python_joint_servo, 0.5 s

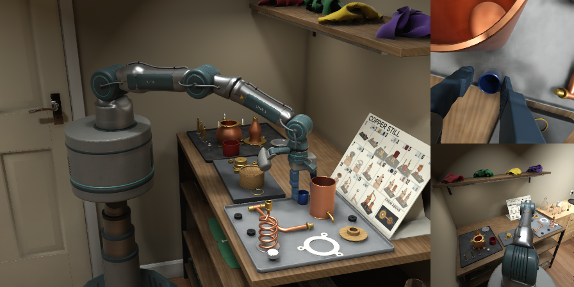R joints 42 78 36 0 65 -131, 600 -517 35, 1 0 -100, -100 2 -1, 54. Torso joints 272. Base. Camera -51 -1941 825, 23 90 -36, 97 -25 -2
arm.servo_j([0.738, 1.360, 0.633, 0.006, 1.136, -2.290])
arm.gripper.move(0.054)
torso.move(0.272)
base.move(0.000, 0.000, 0.000)

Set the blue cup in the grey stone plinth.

arm.servo_j([0.737, 1.366, 0.622, 0.006, 1.144, -2.289])
arm.gripper.move(0.033)
